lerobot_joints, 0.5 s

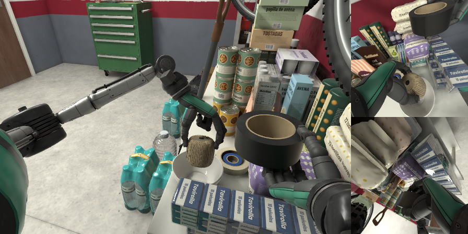R joints 67 13 -48 111 -144 61 12, 597 152 279, 56 80 22, 13 18 -98, 39, tips 15 17 124, 21 76 126, 4 67 125, -12 65 121, -27 67 109. L joints 41 64 -2 94 97 -81 -17, 551 358 158, -19 -31 -93, -85 53 0, 64, tips 16 -6 125, 24 -84 126, 6 -86 125, -10 -43 56, -22 -41 51. Torso joints 67. Camera 279 3 507, 41 75 -52, 88 -48 0
{"right_j1.pos": 66.9, "right_j2.pos": 12.5, "right_j3.pos": -48.1, "right_j4.pos": 111.3, "right_j5.pos": -144.4, "right_j6.pos": 60.9, "right_j7.pos": 11.8, "right_grip.pos": 41, "right_thumb_x.pos": 15.5, "right_thumb_y.pos": 17.3, "right_thumb_z.pos": 124.4, "right_index_x.pos": 21.0, "right_index_y.pos": 76.3, "right_index_z.pos": 125.8, "right_middle_x.pos": 4.1, "right_middle_y.pos": 66.8, "right_middle_z.pos": 125.3, "right_ring_x.pos": -12.3, "right_ring_y.pos": 64.9, "right_ring_z.pos": 121.0, "right_little_x.pos": -27.3, "right_little_y.pos": 67.4, "right_little_z.pos": 109.0, "left_j1.pos": 41.3, "left_j2.pos": 63.7, "left_j3.pos": -2.0, "left_j4.pos": 93.9, "left_j5.pos": 97.5, "left_j6.pos": -81.4, "left_j7.pos": -17.2, "left_grip.pos": 66, "left_thumb_x.pos": 15.6, "left_thumb_y.pos": -6.4, "left_thumb_z.pos": 124.6, "left_index_x.pos": 23.5, "left_index_y.pos": -84.1, "left_index_z.pos": 125.7, "left_middle_x.pos": 5.6, "left_middle_y.pos": -86.4, "left_middle_z.pos": 124.6, "left_ring_x.pos": -10.3, "left_ring_y.pos": -43.2, "left_ring_z.pos": 56.0, "left_little_x.pos": -21.9, "left_little_y.pos": -41.4, "left_little_z.pos": 51.0, "t1.pos": 67.2}

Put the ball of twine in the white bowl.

{"right_j1.pos": 66.8, "right_j2.pos": 12.5, "right_j3.pos": -48.0, "right_j4.pos": 111.4, "right_j5.pos": -144.4, "right_j6.pos": 60.8, "right_j7.pos": 11.9, "right_grip.pos": 26, "right_thumb_x.pos": 18.2, "right_thumb_y.pos": 34.3, "right_thumb_z.pos": 121.4, "right_index_x.pos": 20.1, "right_index_y.pos": 57.0, "right_index_z.pos": 121.8, "right_middle_x.pos": 4.3, "right_middle_y.pos": 65.8, "right_middle_z.pos": 125.1, "right_ring_x.pos": -12.3, "right_ring_y.pos": 64.9, "right_ring_z.pos": 121.1, "right_little_x.pos": -27.8, "right_little_y.pos": 66.0, "right_little_z.pos": 108.9, "left_j1.pos": 34.6, "left_j2.pos": 62.0, "left_j3.pos": -0.7, "left_j4.pos": 94.6, "left_j5.pos": 96.0, "left_j6.pos": -77.2, "left_j7.pos": -20.3, "left_grip.pos": 51, "left_thumb_x.pos": 16.8, "left_thumb_y.pos": -20.3, "left_thumb_z.pos": 124.4, "left_index_x.pos": 22.9, "left_index_y.pos": -75.1, "left_index_z.pos": 124.7, "left_middle_x.pos": 5.8, "left_middle_y.pos": -82.4, "left_middle_z.pos": 124.8, "left_ring_x.pos": -10.5, "left_ring_y.pos": -43.5, "left_ring_z.pos": 55.8, "left_little_x.pos": -21.1, "left_little_y.pos": -40.6, "left_little_z.pos": 51.8, "t1.pos": 67.3}
